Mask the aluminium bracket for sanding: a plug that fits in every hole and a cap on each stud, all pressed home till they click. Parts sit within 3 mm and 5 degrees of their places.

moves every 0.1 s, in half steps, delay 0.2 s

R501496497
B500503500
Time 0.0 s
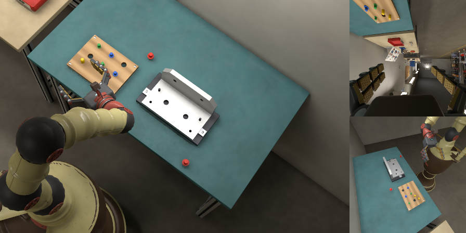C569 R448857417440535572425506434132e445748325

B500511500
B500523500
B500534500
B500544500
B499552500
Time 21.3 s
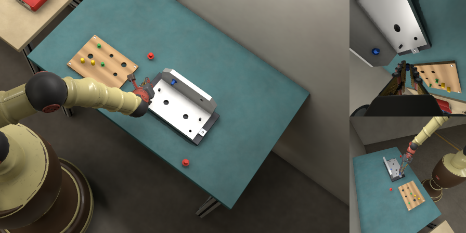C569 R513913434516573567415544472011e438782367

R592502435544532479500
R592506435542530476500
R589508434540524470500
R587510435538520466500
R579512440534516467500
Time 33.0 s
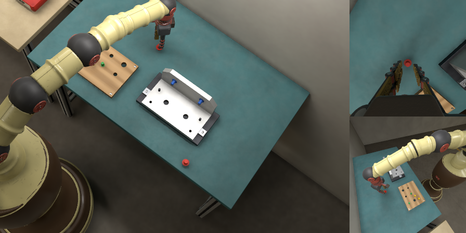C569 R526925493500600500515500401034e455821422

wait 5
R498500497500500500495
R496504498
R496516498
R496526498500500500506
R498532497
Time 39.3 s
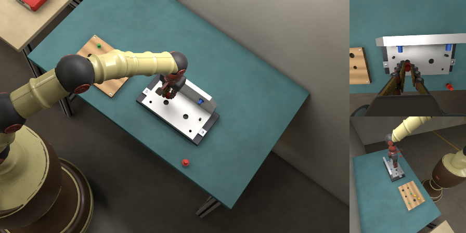C569 R534912425500600500580500441015e455786385

hold
R497496502
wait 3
R493512495
R491528492501500502500
R491546492
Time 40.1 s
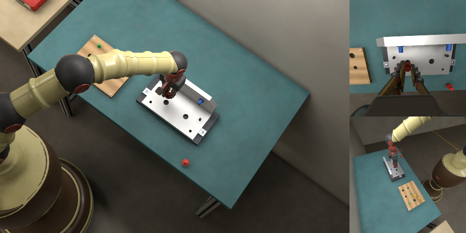C569 R534912426500600500580500441015e454786385

R495550496
R495546499
R496536500
R496526500
R497520499
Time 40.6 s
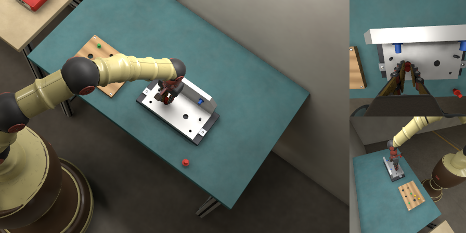C569 R533923424499600501580501441015e458791386

R497516499
R496516500
hold
hold
R496502500
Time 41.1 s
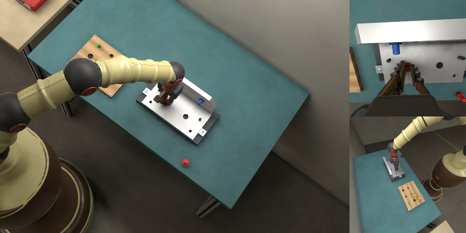C569 R533928424499600501580501441015e459794387

R497496499500500500515
R497496499500500500508
hold
hold
hold
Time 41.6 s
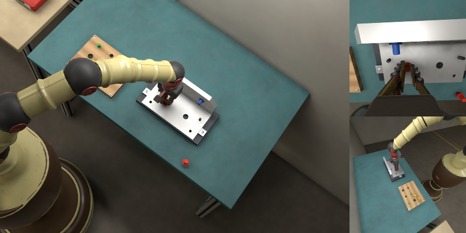C569 R533928424499600500580501441015e459794387

hold
R496494498
hold
hold
hold
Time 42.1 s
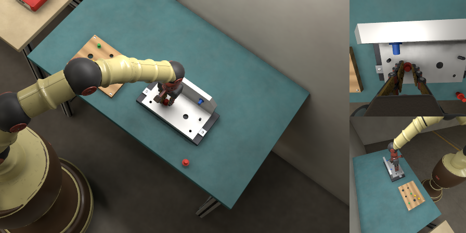C569 R533928424499600500580501441024e459794386

R497476499500500500511
R497456502
R491440508
R477444516
R456460535
R435480556
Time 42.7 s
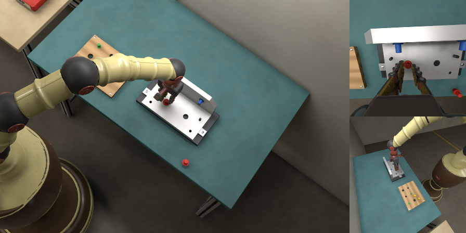C569 R533921425499600501580501441024e457790386

R412496576
R401496588
R392494593
R391496591
R391496591
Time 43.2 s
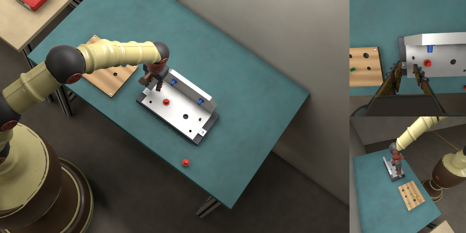C569 R516916440500600500580500441035e446784392

R392496593
R395496593
R394498592
R394504592
R395512591
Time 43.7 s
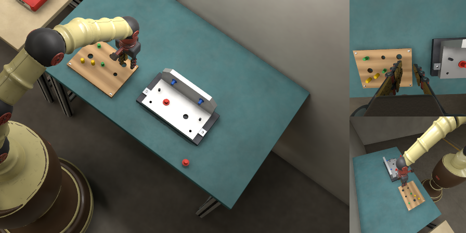C569 R489916463500600500580500441035e433781403

R403524584
R415532573502500499500
R436530553
R459520533
R481506516
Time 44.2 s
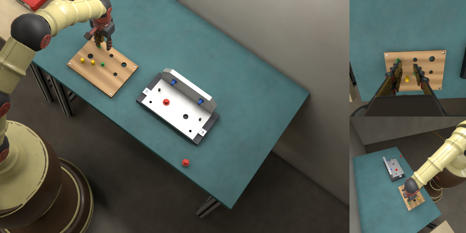C569 R463921486500600499580499441035e422785415

hold
hold
R501498497501500502500
hold
hold
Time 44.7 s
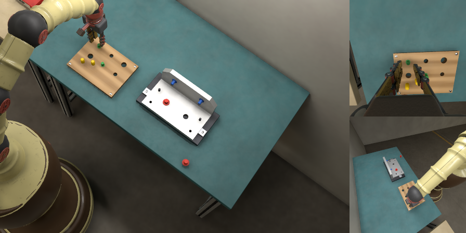C569 R458924490500600500580500441035e419787419

R503500498500500500490
R505506497
R506518499
R503528498
R501532497
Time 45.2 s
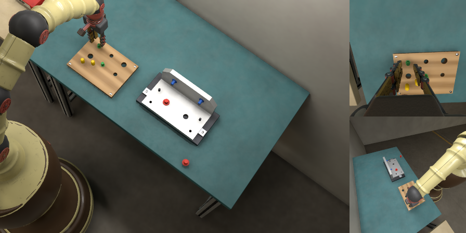C569 R458925491500600500580500441035e420788419

R501530497502500499487
R501522497
R501512497
R501502497
hold
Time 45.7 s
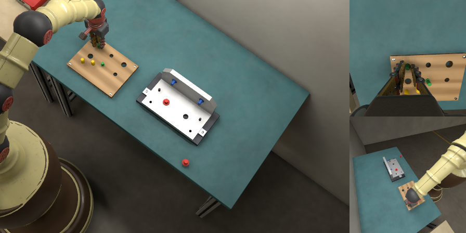C569 R459933491500600500580500441019e422793422

hold
R499496498500500500481
hold
hold
hold
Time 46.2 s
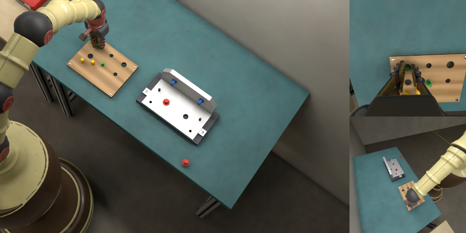C569 R459934491500600500580500441019e422793422

hold
hold
hold
hold
hold
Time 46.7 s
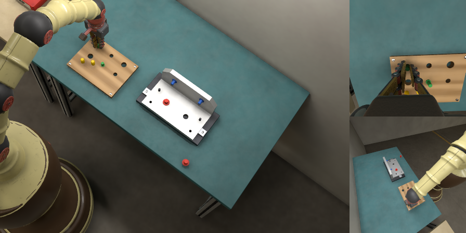C569 R459934491500600500580500441011e422793422

hold
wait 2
R503496494
hold
hold
R502478496
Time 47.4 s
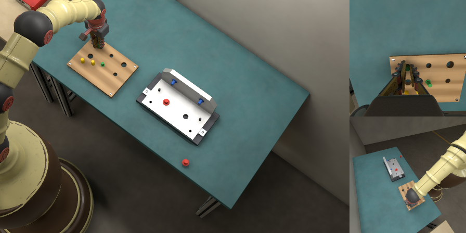C569 R459934491500600500580500441011e422793422

R504456495
R514430485
R523424468
R545426446
R564436426
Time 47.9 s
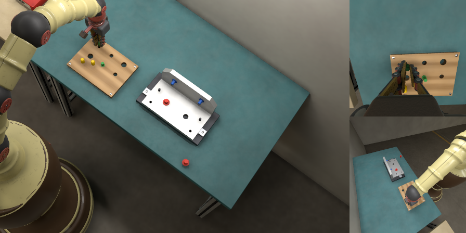C569 R461925489500600500580500441011e421788419

R580458407
R588480396
R592494391
R595496392
R594498390
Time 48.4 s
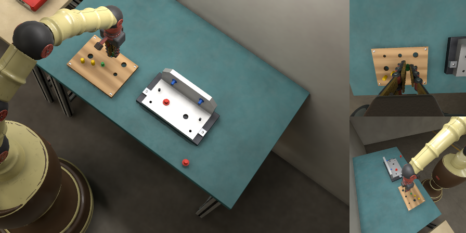C569 R479914468500600501580501441011e426779405

R592498391
R592498391
R593498393
R585500400
R574498413
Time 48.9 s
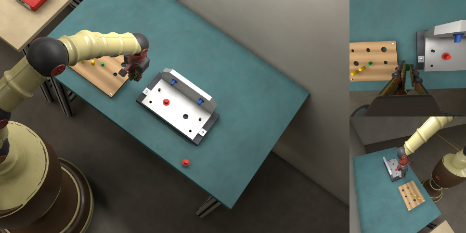C569 R502914441499600501580501441011e437777392

R552498435
R535496457
R514498480
R504496495
hold
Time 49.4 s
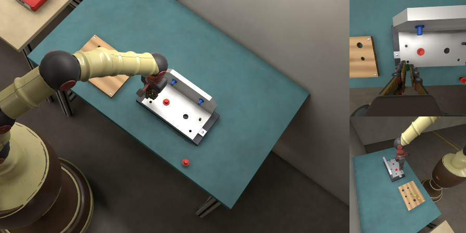C569 R517914424500600501580501441011e445779384

hold
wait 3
R494496501
hold
hold
hold
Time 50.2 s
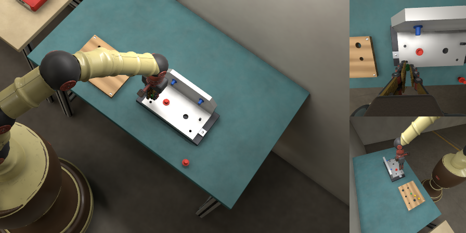C569 R518914424500600500580500441011e446779384

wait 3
R496508500
R493520500498500501500
R493536500
R496544500
R496544500499500498500
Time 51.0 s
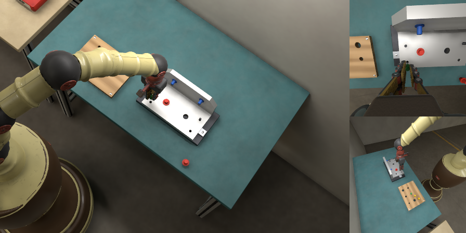C569 R517916424500600500580500441011e446780384

R497534499
R497524499
R497520499
R497514499
R497510499
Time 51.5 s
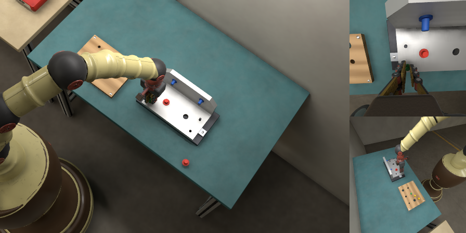C569 R517927424500600499580499441011e450786387

R496510500
hold
hold
R497504499
R497498499500500500515
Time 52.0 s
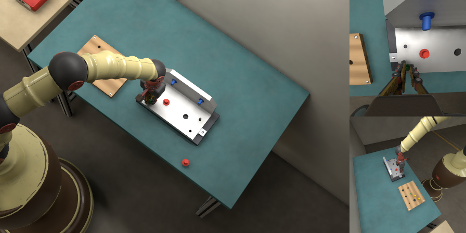C569 R517928424500600499580499440010e450787387

R497496499500500500508
hold
hold
hold
hold
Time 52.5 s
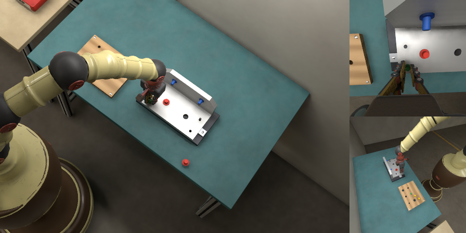C569 R517928424500600499580499440017e450786387

hold
hold
R497486499500500500516
R498474501
R498452501
R492440502
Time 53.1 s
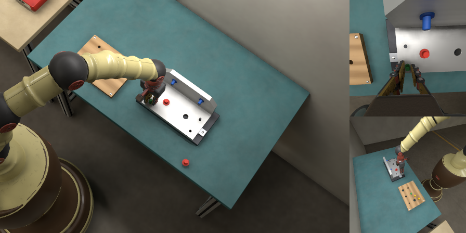C569 R517927424500600499580499440019e450786387

R471448517500506500500
R441468534500512500500
R413488553500516500500
R396494565500520500500
R385496569501522502500
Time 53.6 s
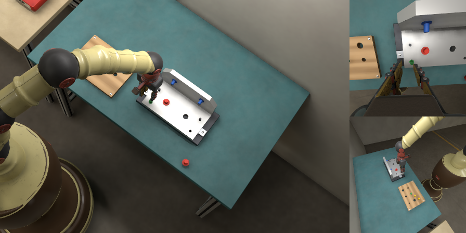C569 R511917427500600499578499437035e443779386

R383494573503524501500
R380496572503524501500
R380498572501524502500
R382498571501524502500
R383500573501524502500
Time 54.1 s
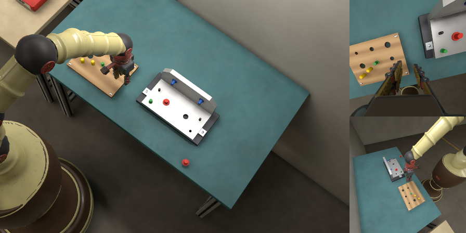C569 R484916445501600499565499424035e429774393

R383510573501524502500
R388520570504522502500
R402530559504520502500
R420532546502516503500
R448524530502510503500
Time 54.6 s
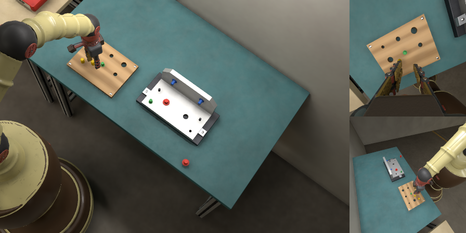C569 R454918464501600499548499412035e415773402

R472512516503506501500
R491502505
hold
R501498497501500502500
hold
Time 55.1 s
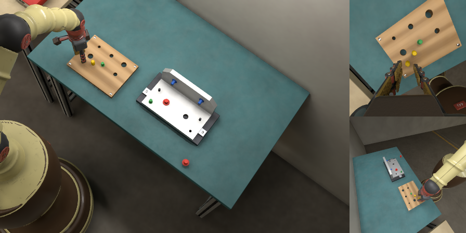C569 R442924471501600500540499408035e411776408

hold
R501500497500500500495
R501506497
R501516497
R501526497500500500505
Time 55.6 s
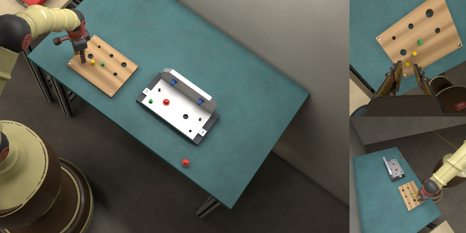C569 R442924471500600500540500408035e411777408

R501532497
R501532497503500501490
R500522496503500501493
R501512497
hold
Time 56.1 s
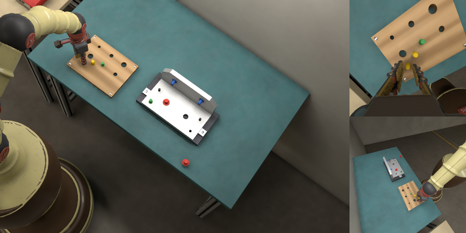C569 R442932471500600500540500408026e413781412

hold
hold
R500496496500500500477
hold
hold
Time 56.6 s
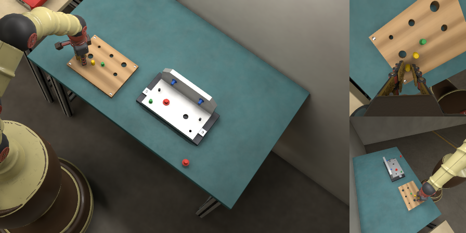C569 R442934471500600501540501408023e413782412

hold
hold
hold
hold
hold
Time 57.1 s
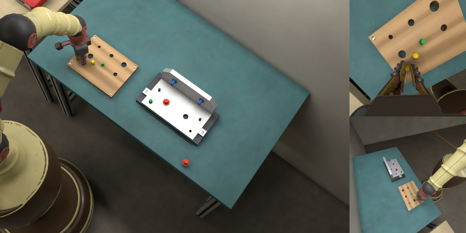C569 R442933471500600500540500408015e413782412

hold
hold
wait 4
R502498496
hold
hold
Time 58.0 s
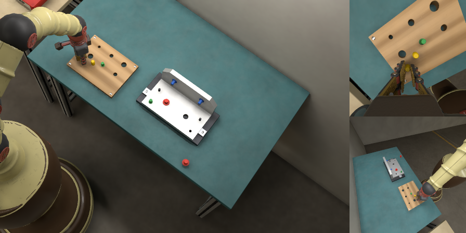C569 R442933471500600500540500408014e413782412

hold
R501486497
R501472497
R501448497
R506430494
R533420485500494500500
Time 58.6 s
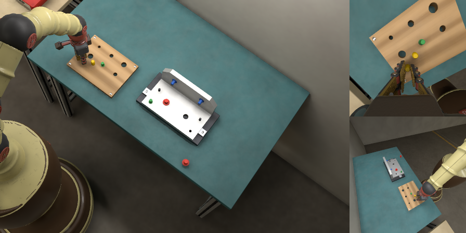C569 R442931471500600501540501408014e413780411

R565424472498488501500
R599440459498482501500
R618462452497480499500
R627480447499478498500
R628492446499478498500
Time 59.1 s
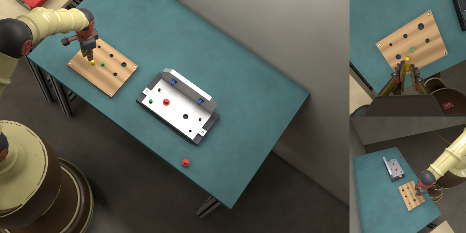C569 R453914466499600501546501411014e415772402

R630498445499476498500
R633498446499476498500
R632498444499476498500
R632498444501478497500
R630498445500478496500
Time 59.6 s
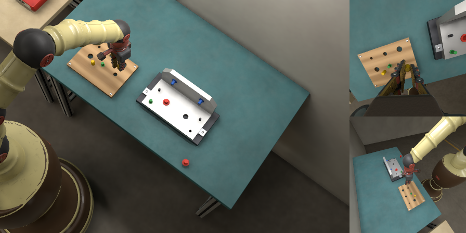C569 R486912454499600500563501422014e430775396

R627500447498478497500
R610498455499480498500
R589500462499484498500
R559498475501488497500
R531498486
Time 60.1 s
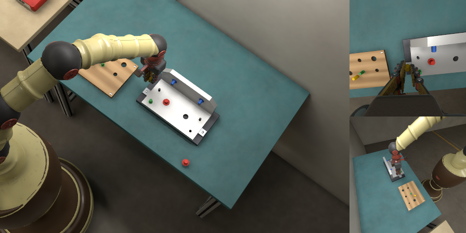C569 R518912441498600500577501436014e447783392

R511496496
R500496500499498498500
hold
hold
R497498499
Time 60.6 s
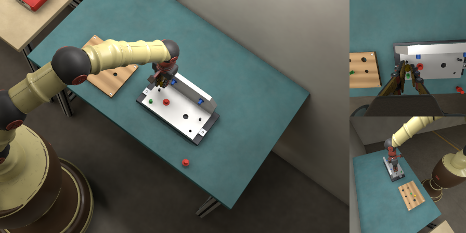C569 R527912437500600500580501440014e452786391

hold
hold
R494496501
hold
hold
hold
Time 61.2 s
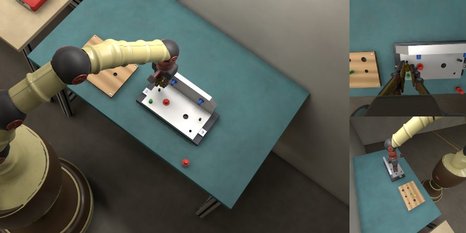C569 R527912438500600500580500441014e452786391

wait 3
R495504499
R492514498499500498500
R492530498
R493542500501500497500
R495544499
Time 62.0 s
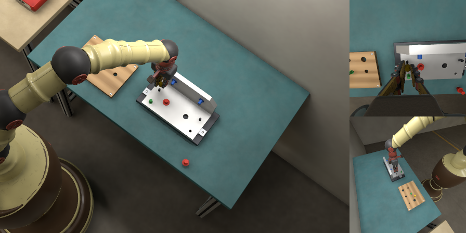C569 R526914438500600500580500441014e452786391

R496538498
R497526499
R497522499
R497518499
R497520499
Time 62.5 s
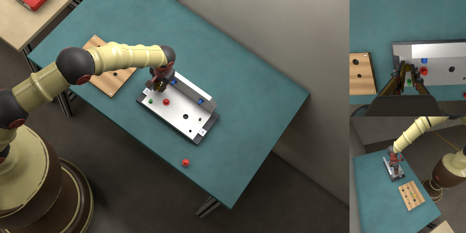C569 R526924438501600500580499441014e454791393

R497514499
R497510499
hold
hold
R497504499
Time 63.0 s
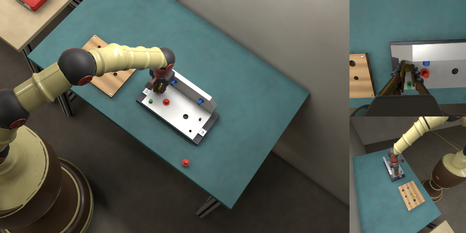C569 R526927438501600500580499441014e455793394

R497498499500500500514
R497496499500500500509
hold
hold
hold
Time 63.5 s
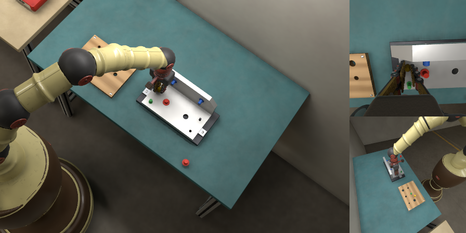C569 R526927438501600500580500441014e455793394

hold
hold
hold
hold
R497478499500500500511
R497458499
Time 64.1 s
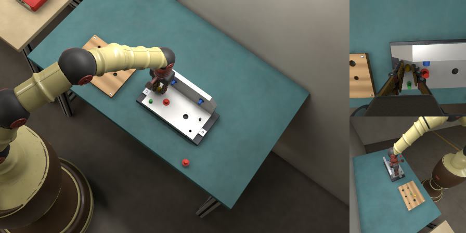C569 R526927438501600500580499441023e455793394

R498442501
R489442502500504500500
R455458522500520500500
R416478542500540500500
R384494556498552501500
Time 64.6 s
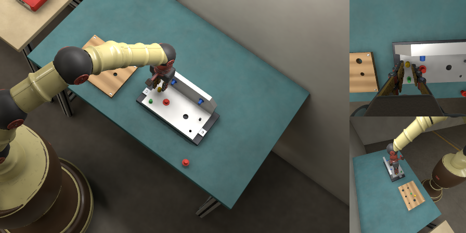C569 R525918438501600500580500440025e452788392

R377494560500558500500
R373498560501560502500
R373498560501562502500
R373506560501562502500
R375514559501560502500
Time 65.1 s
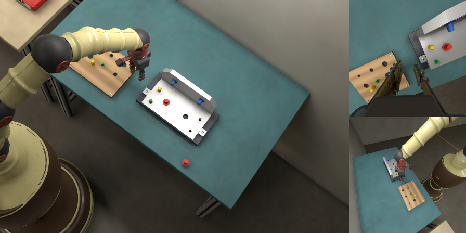C569 R499916451501600500547499412034e437780397

R386526555502554503500
R401532548502548503500
R429530532502536503500
R454520520501522502500
R479506508503510501500
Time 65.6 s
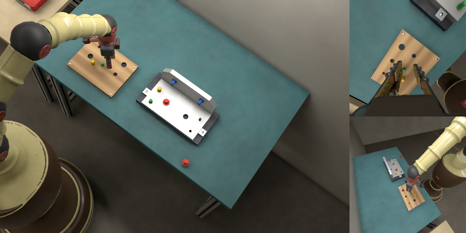C569 R469921465501600499499499400034e424778405

R494500501503504501500
hold
hold
hold
hold
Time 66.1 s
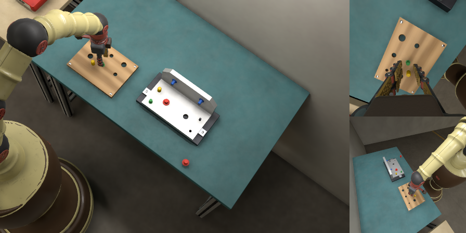C569 R463924468500600500488500401034e422779407

hold
R501496495
R503496494
hold
hold
hold
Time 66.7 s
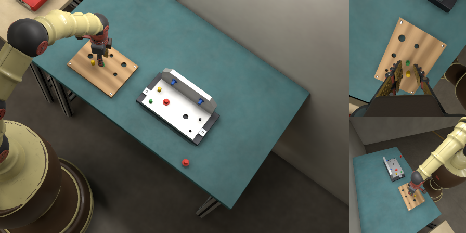C569 R464924468500600500489500401034e422779407

R501500497500500500491
R501506497
R502518496
R502528496
R501532495
R500530496
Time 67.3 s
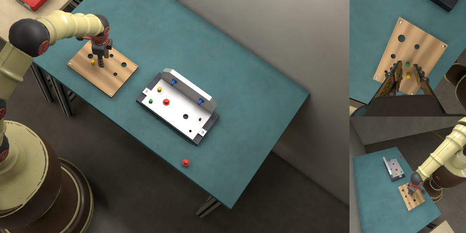C569 R464927468500600500489500401034e423780408

R499520498500500500491
R499512498
hold
hold
R501496497
